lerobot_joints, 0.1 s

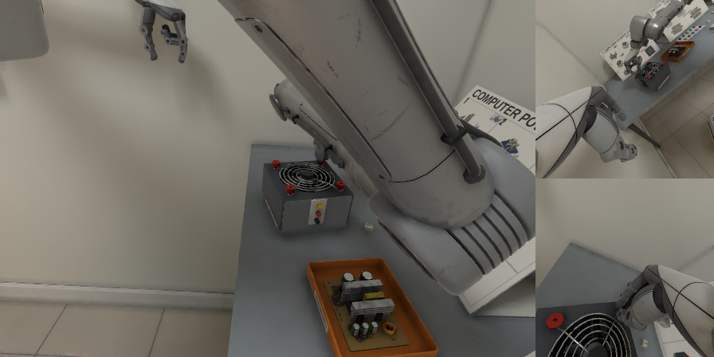R joints 28 36 -53 108 14 -66 51, 610 -127 114, 4 2 -100, 96 28 5, 2, tips 17 42 133, 25 57 135, 7 62 135, -11 44 64. L joints 25 74 -34 135 71 -56 5, 497 256 272, 0 0 -100, -56 83 0, 31, tips 13 -18 134, 16 -84 136, 7 -47 80, -11 -43 71. Torso joints 849. Base. Camera -1 -447 438, 69 52 -50, 63 -77 7
{"right_j1.pos": 28.2, "right_j2.pos": 36.2, "right_j3.pos": -53.1, "right_j4.pos": 108.1, "right_j5.pos": 14.4, "right_j6.pos": -65.5, "right_j7.pos": 51.1, "right_grip.pos": 2, "right_thumb_x.pos": 17.2, "right_thumb_y.pos": 41.7, "right_thumb_z.pos": 132.9, "right_index_x.pos": 24.9, "right_index_y.pos": 56.7, "right_index_z.pos": 134.6, "right_middle_x.pos": 6.6, "right_middle_y.pos": 62.4, "right_middle_z.pos": 135.2, "right_ring_x.pos": -10.7, "right_ring_y.pos": 44.1, "right_ring_z.pos": 64.1, "left_j1.pos": 25.0, "left_j2.pos": 73.7, "left_j3.pos": -34.0, "left_j4.pos": 135.4, "left_j5.pos": 70.9, "left_j6.pos": -56.0, "left_j7.pos": 4.9, "left_grip.pos": 30, "left_thumb_x.pos": 13.2, "left_thumb_y.pos": -17.8, "left_thumb_z.pos": 134.4, "left_index_x.pos": 16.3, "left_index_y.pos": -84.1, "left_index_z.pos": 135.8, "left_middle_x.pos": 6.9, "left_middle_y.pos": -46.8, "left_middle_z.pos": 79.9, "left_ring_x.pos": -10.8, "left_ring_y.pos": -43.5, "left_ring_z.pos": 71.4, "t1.pos": 848.9, "forward.pos": 0.0, "left.pos": 0.0, "turn_left.pos": 0.0}

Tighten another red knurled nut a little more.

{"right_j1.pos": 25.9, "right_j2.pos": 28.0, "right_j3.pos": -50.7, "right_j4.pos": 105.6, "right_j5.pos": 2.1, "right_j6.pos": -79.9, "right_j7.pos": 64.8, "right_grip.pos": 0, "right_thumb_x.pos": 17.2, "right_thumb_y.pos": 46.7, "right_thumb_z.pos": 130.9, "right_index_x.pos": 25.0, "right_index_y.pos": 55.1, "right_index_z.pos": 134.3, "right_middle_x.pos": 6.6, "right_middle_y.pos": 57.4, "right_middle_z.pos": 133.2, "right_ring_x.pos": -10.7, "right_ring_y.pos": 45.1, "right_ring_z.pos": 62.2, "left_j1.pos": 25.1, "left_j2.pos": 73.6, "left_j3.pos": -34.0, "left_j4.pos": 135.4, "left_j5.pos": 70.9, "left_j6.pos": -56.0, "left_j7.pos": 4.9, "left_grip.pos": 30, "left_thumb_x.pos": 13.1, "left_thumb_y.pos": -17.8, "left_thumb_z.pos": 134.5, "left_index_x.pos": 16.3, "left_index_y.pos": -84.0, "left_index_z.pos": 135.8, "left_middle_x.pos": 6.9, "left_middle_y.pos": -47.0, "left_middle_z.pos": 80.0, "left_ring_x.pos": -10.8, "left_ring_y.pos": -43.5, "left_ring_z.pos": 71.6, "t1.pos": 848.6, "forward.pos": 0.0, "left.pos": 0.0, "turn_left.pos": 0.0}
